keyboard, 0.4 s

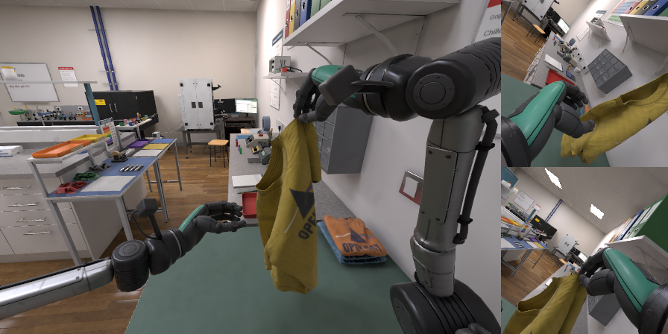R 100 61 385, -22 71 67, -23 -71 67, 0, tips 16 48 121, 22 59 125, 4 57 123, -12 54 122, -27 56 109. L -27 287 389, 97 11 20, 20 0 -98, 36, tips 15 -21 124, 21 -72 125, 4 -73 125, -12 -73 121, -27 -74 109. Base. Head -5 22. Camera 1502, 0 38 92, 100 0 0

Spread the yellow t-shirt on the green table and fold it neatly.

L> a7 f11 w12 e13 j1
